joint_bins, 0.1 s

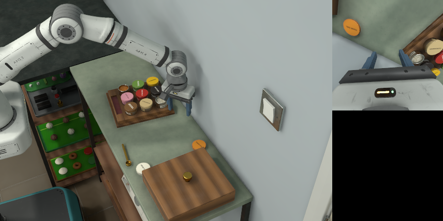R joints 16 53 72 4 53 -61, 714 -173 84, 5 5 -100, -68 73 0, 64. Torso joints 544. Base. Camera 319 -1281 1186, 22 70 -68, 94 -33 -4

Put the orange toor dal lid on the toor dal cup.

134 135 114 128 135 122 149 128 128 128 128
